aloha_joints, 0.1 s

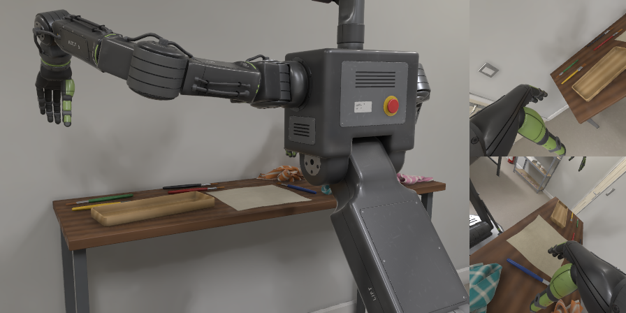R joints 64 47 -59 85 105 -83 -63, 483 -198 139, -1 0 -100, -9 100 0, 96, tips 15 -12 123, 21 106 124, 4 106 125, -13 107 122, -28 104 102. L joints 83 116 -65 89 109 -75 -25, 266 639 303, 0 0 -100, -100 0 0, 96, tips 15 12 123, 21 -106 124, 4 -106 125, -13 -107 122, -28 -104 102. Torso joints 405. Base. Camera -830 735 376, 89 -43 -16, -44 -90 0
[1.442, 2.029, -1.133, 1.555, 1.901, -1.307, -0.445, 1.00, 0.015, 0.012, 0.123, 0.021, -0.106, 0.124, 0.004, -0.106, 0.125, -0.013, -0.107, 0.122, -0.028, -0.104, 0.102, 1.120, 0.823, -1.029, 1.487, 1.828, -1.441, -1.099, 1.00, 0.015, -0.012, 0.123, 0.021, 0.106, 0.124, 0.004, 0.106, 0.125, -0.013, 0.107, 0.122, -0.028, 0.104, 0.102, 0.405, 0.000, 0.000, 0.000]

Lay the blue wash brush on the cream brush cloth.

[1.443, 2.033, -1.131, 1.562, 1.901, -1.308, -0.441, 1.00, 0.015, 0.012, 0.123, 0.021, -0.106, 0.124, 0.004, -0.106, 0.125, -0.013, -0.107, 0.122, -0.028, -0.104, 0.102, 1.117, 0.828, -1.026, 1.491, 1.830, -1.439, -1.101, 1.00, 0.015, -0.012, 0.123, 0.021, 0.106, 0.124, 0.004, 0.106, 0.125, -0.013, 0.107, 0.122, -0.028, 0.104, 0.102, 0.405, 0.015, 0.018, 0.015]
